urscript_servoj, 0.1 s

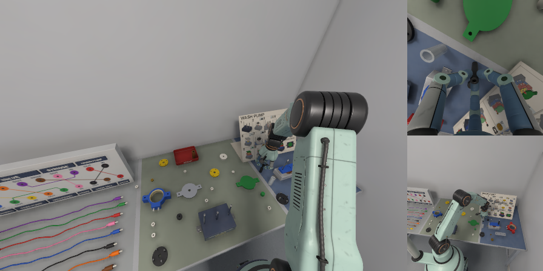R joints 35 35 98 6 42 -39, 412 -303 60, 0 0 -100, 100 -1 0, 10, tips 0 -14 146, 10 6 146, -12 6 147. Torso joints 289. Base. Camera 52 183 700, 73 -24 -64, -32 -95 0
servoj([0.6153, 0.6077, 1.7106, 0.0998, 0.7250, -0.6752])
rq_move(236)
set_thumb([0.000, -0.014, 0.146])
set_index([0.010, 0.006, 0.146])
set_middle([-0.012, 0.006, 0.147])
set_torso([0.289])
set_base([0.000, 0.000, 0.0000])

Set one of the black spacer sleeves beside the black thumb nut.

rq_move(240)
set_thumb([0.000, -0.015, 0.146])
set_index([0.011, 0.006, 0.146])
set_middle([-0.013, 0.006, 0.147])
